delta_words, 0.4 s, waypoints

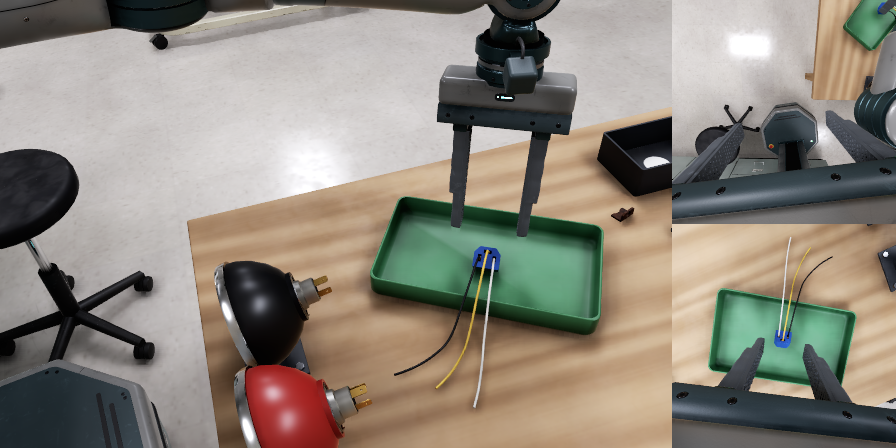R 136 489 521, -6 98 -19, -96 0 29, 61. L -249 165 765, 0 100 0, 42 0 -91, 128. Camera 563, -5 68 73, 100 8 0

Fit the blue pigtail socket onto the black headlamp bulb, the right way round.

R left 1 down 51 near 11 tipaway 0 L right 1
